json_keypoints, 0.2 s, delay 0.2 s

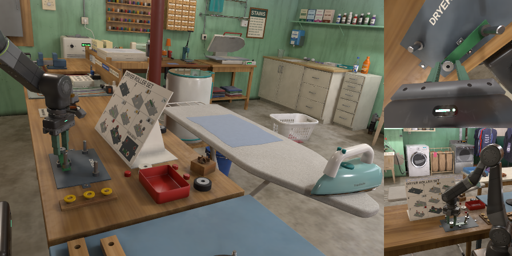R 337 207 42, 0 0 -100, -65 -76 0, 37. Base. Camera 236 -830 501, 49 81 -34, 87 -49 9
{"arm": {"points": [337.4, 206.7, 162.5, 356.0, 228.3, 42.4, 318.5, 185.0, 42.5]}, "base": [0.0, 0.0, 0.000]}

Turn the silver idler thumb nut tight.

{"arm": {"points": [337.7, 206.2, 162.9, 333.2, 234.9, 43.0, 343.0, 178.5, 42.8]}, "base": [-0.2, -0.1, 0.000]}
